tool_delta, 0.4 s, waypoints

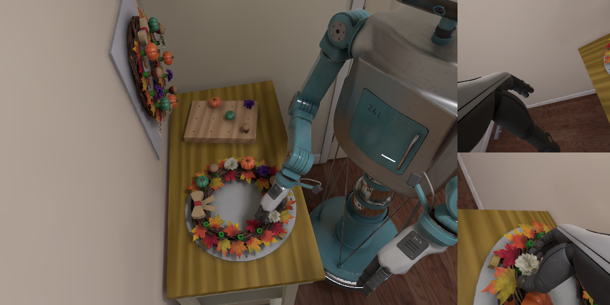R 46 965 480, 0 100 0, -83 0 -55, 43, tips 15 18 124, 21 75 125, 4 76 125. L 245 689 213, 0 100 0, 83 0 56, 96, tips 15 12 123, 21 -106 124, 4 -106 125. Base. Camera 1046, -8 79 61, 99 10 0

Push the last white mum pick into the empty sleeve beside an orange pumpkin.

R500500502500500500510t500495500i500504500m500505500 L500500500 B500500500
